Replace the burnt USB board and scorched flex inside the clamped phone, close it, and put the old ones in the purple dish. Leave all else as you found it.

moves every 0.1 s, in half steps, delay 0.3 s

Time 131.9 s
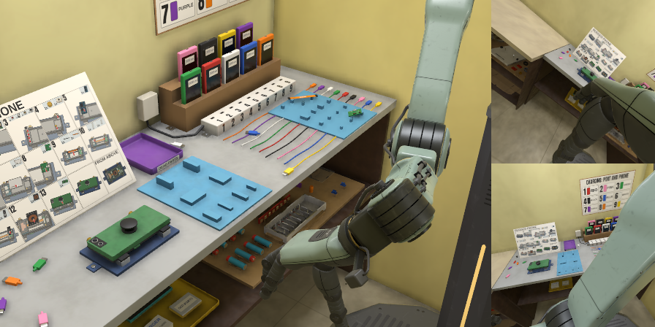C532 R526681432500600500418500557115t519487648i527625649m505626650r484626645e582645496

hold
R492500510500498500500t500503501i500496501m500496500r500496500
R478502524500494500500t500507501i500493501m500493500r500493500
R463504543500490500500t500510501i500491500m500490500r500490500
R449504559500488500500t500511500i500491500m500489500r500490500
R439506571500488500500t500510500i500490500m500489500r500490500
R435506577500488500500t500510500i500490500m500489500r500490500
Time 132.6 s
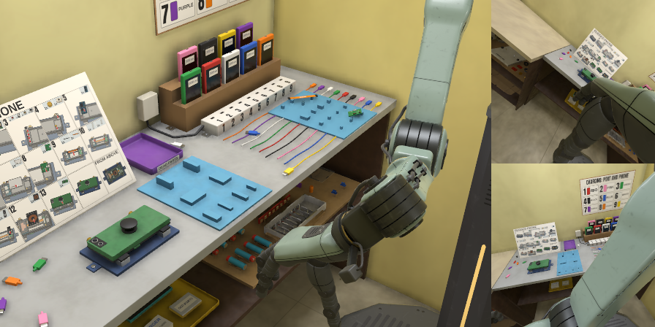C532 R521681437500600500415500553104t520494649i527617650m505619650r484619645e581648501

R431506579500488500500t500511500i500489500m500490500r500489500
R431506577500488502500t500511500i500490500m500490500r500489500
R431506579500488502500t500511500i500489500m500489500r500489500
R433506579500488502500t500510500i500490500m500489500r500490500
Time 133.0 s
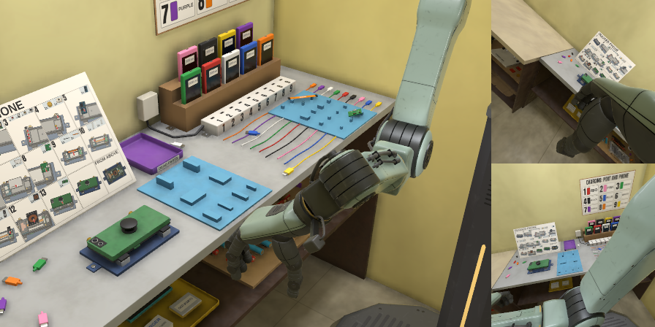C532 R507683453501600499411501545078t520507649i527604650m505605650r484605645e578654513

R433506579500488502500t500503500i500495500m500495500r500495500
R431506577500488502500t500502500i500497500m500497500r500497500
R431506577502488502500t500498500i500499500
R431506579502488500500t500509499i500494499m500497499
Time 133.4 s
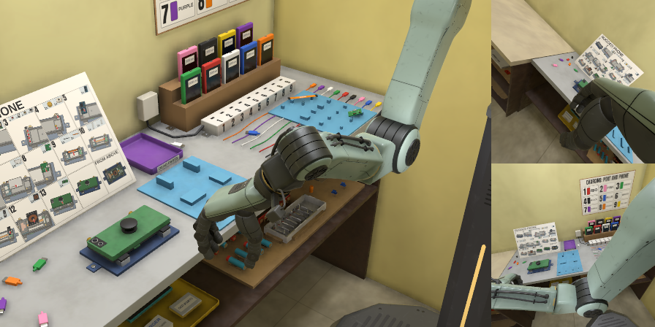C532 R491684471500600499407501536054t520519649i527592650m505592650r484593645e575658524

R433506579500488500500t500501500i500499500m500499500r500499500
R433506577500488502500t500504500i500498500m500499500
R431506577500488502500t500498500i500502500m500501500
R431506579500488502500
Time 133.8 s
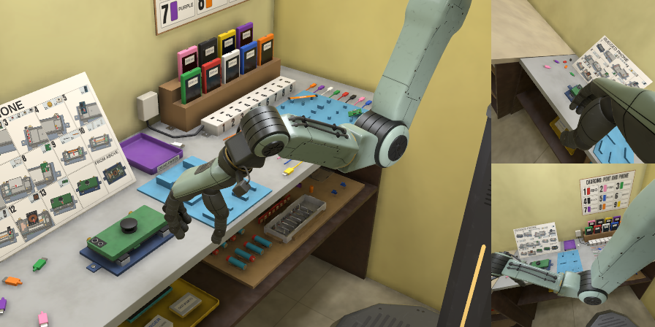C532 R476685489501600500404501526047t520523648i527588650m505590649r484592645e570659532

R431506579500488502500t500499500i500502500
R433506577500488502500
R435504573500488502500
R439504569500488502500
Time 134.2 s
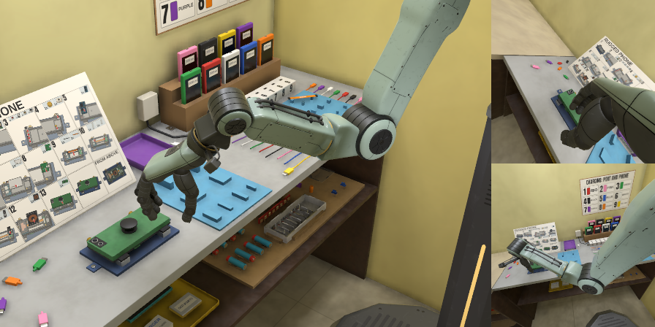C532 R460687506501600500401501517050t520521649i527590650m505591649r484592646e564658539

R451504557500490502500
R465502538500494502500
R482500520500496500500
R494500508
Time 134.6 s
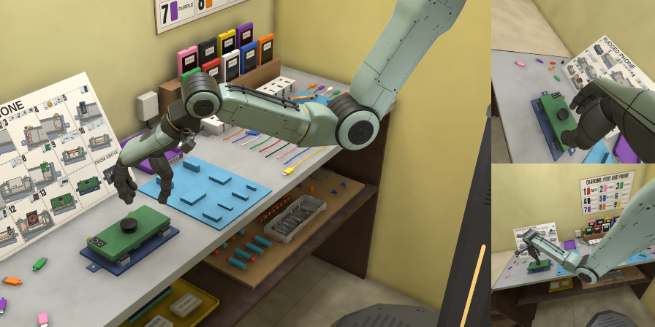C532 R447688521500600500400500507050t520521649i527591650m505591649r484592646e557656545

R498498500500500502500
hold
R500500500
R496510496
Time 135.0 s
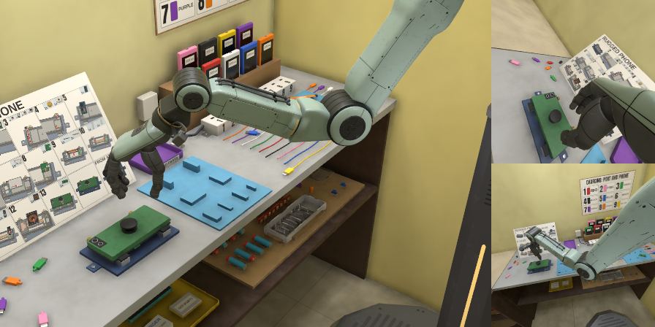C532 R445688524501600500400501505050t520521649i527591650m505591649r484592646e555655546

R488524488
R480542480
R472556474500498502500
R478558478
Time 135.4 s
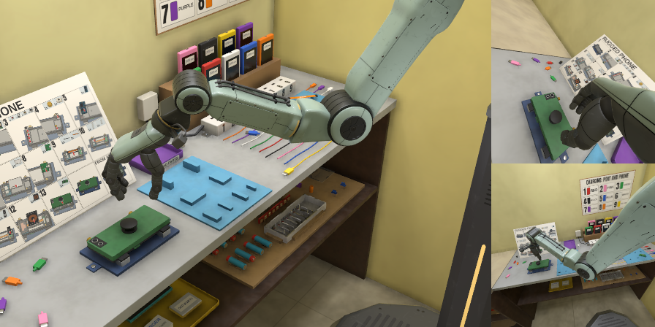C532 R443691523500600500400500506050t520521649i527591650m505591649r484592646e555655546

R488548488
R496532496
R500518500
R502512502
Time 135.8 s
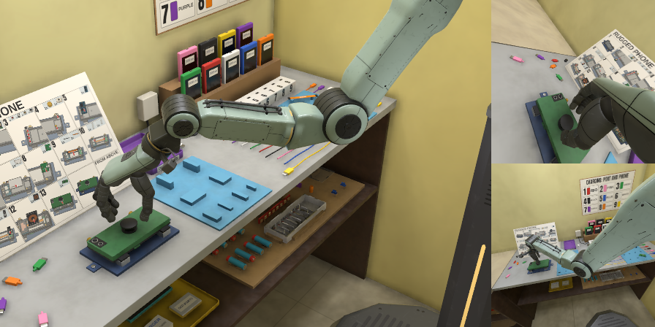C532 R438703519500600500400500505050t520521649i527591650m505591649r484592646e552653544

R502512502
R500508500
R500502500
hold
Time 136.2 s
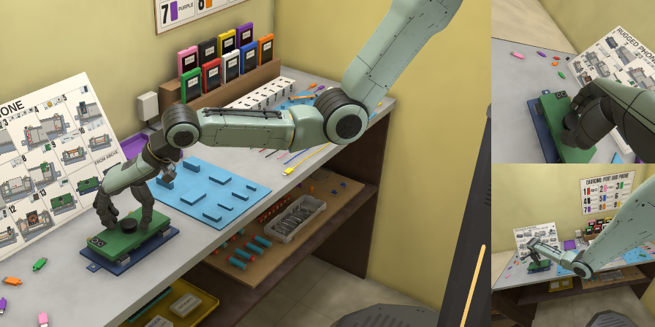C532 R438706519499600500400499505050t520521649i527591650m505591649r484592646e552653544

Rt500502500i500498500m500499500r500498500
Rt500505500i500495500m500496500r500495500
Rr500495500
Rt500505500i500495500m500496500r500495500
Rt500505500i500495500m500496500r500495500
Rt500505500i500495500m500496500r500495500
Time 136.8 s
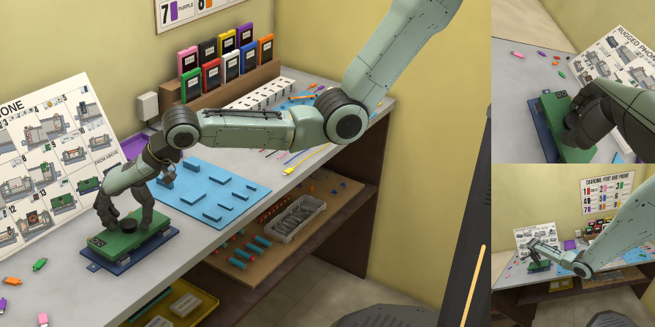C532 R438706519499600500400499505049t519522649i527589650m505590649r484590646e552653544

Rt500506500i500495500m500496501r500495500
Rt500506500i500495500m500496501r500495500
Rt500507499i500495500m500495500r500495500
Rt500507500i501500500m500494500r500495500
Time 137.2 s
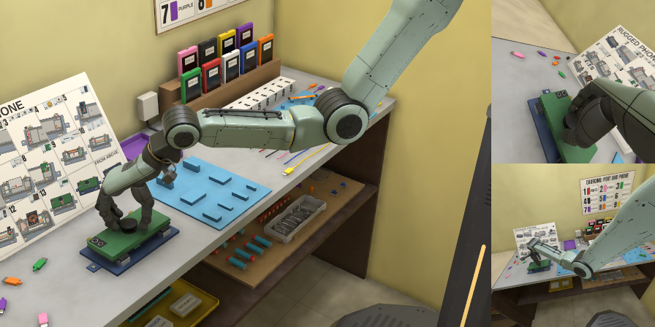C532 R439706519500600500400500505039t519525649i527581650m505584649r484582645e552653544

Rt500503500i500501500m500494500r500495500
Rt500502500m500498500r500495500
Rt502519495i499489497m500495497r500497500
Rt503535488i499480493m500491495r500499500
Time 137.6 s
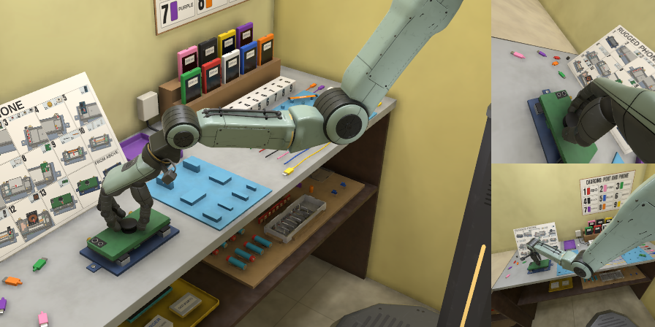C532 R438706518500600500400500505032t519528649i528579650m505578650r484576646e552653544

Rt505545482i499475491m501488495
Rm501487495
Ri500474491m501486495r500499500
hold
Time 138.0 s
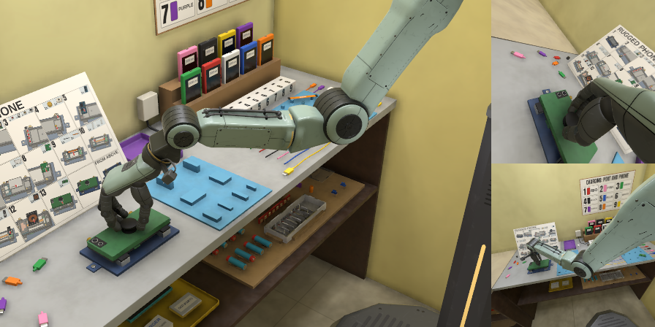C532 R439706518500600500400500505027t519532648i527578650m505577650r484572646e552653544

hold
hold
hold
R498494500
R498488500
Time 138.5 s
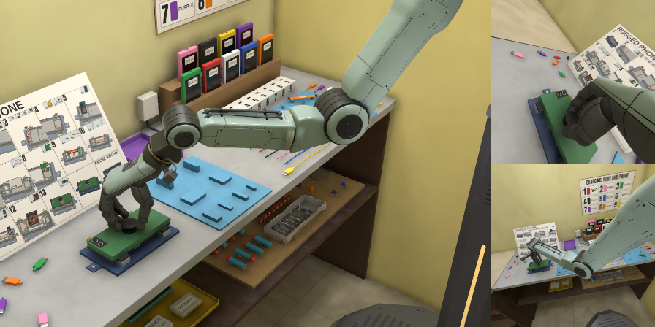C532 R439706519500600500400500505026t520532649i529577650m505577650r484571646e552653544

R496482500
R496478500
R498478500500498500500
R502494500
R500498500
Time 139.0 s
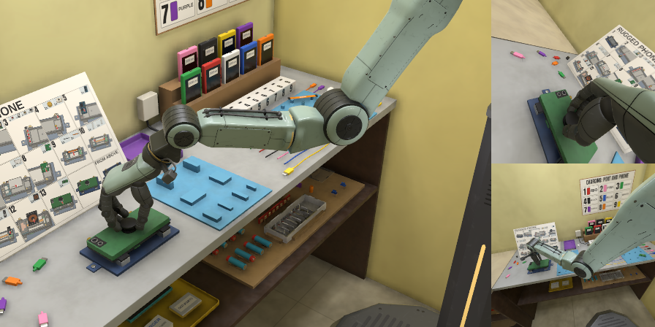C532 R438704519499600500400499505026t520532649i529577650m505577650r484571646e552653544

R500494500
R500482500
R502476500
R500484500
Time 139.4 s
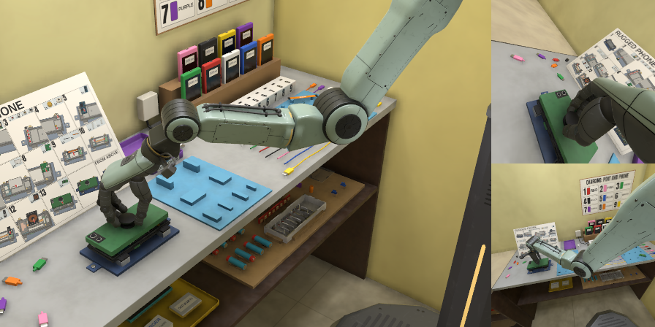C532 R438702519500600500400500504026t520532649i529577650m505577650r484571646e552653544

R500496500
hold
hold
R506500520
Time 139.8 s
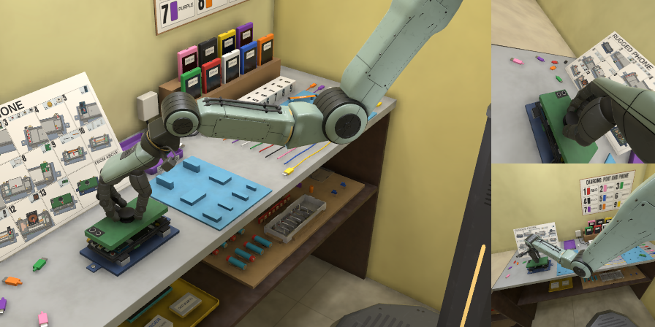C532 R438699519499600500400500504026t520532649i529577650m505577650r484571646e552653544

R515500542
R521502564
R525502580
R529504592500502500500
